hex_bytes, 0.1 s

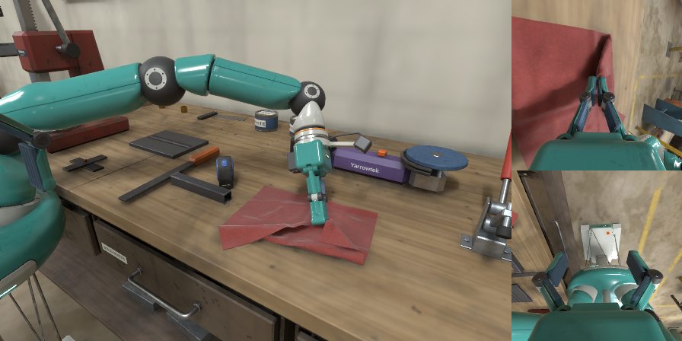R -234 142 216, 0 100 0, -56 0 -83, 96. L 113 314 463, 5 75 -66, -45 -57 -68, 2. Camera 346, 0 43 90, 100 1 0

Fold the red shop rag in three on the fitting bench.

8008008008008008000008037F87FA800800800D70
